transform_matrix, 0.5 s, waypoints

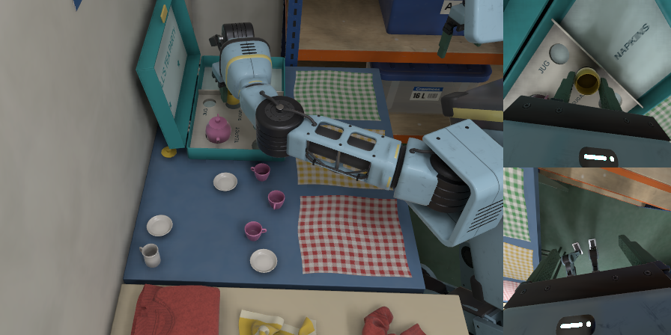R 478 -140 166, 0 0 -100, 0 -100 0, 110. L 690 421 46, 19 1 -98, 4 -100 0, 44. Base. Camera -297 833 948, 60 -28 -75, -43 -90 0
right matrix: 1.000 0.000 0.001 0.478 0.000 -1.000 0.000 -0.140 0.001 0.000 -1.000 0.166; gripper: 0.110
left matrix: 0.981 0.037 0.188 0.690 0.037 -0.999 0.005 0.421 0.188 0.002 -0.982 0.046; gripper: 0.044
base: 0.000 0.000 0.000

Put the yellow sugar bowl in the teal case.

left matrix: 0.982 0.037 0.187 0.688 0.036 -0.999 0.005 0.422 0.187 0.002 -0.982 0.039; gripper: 0.041
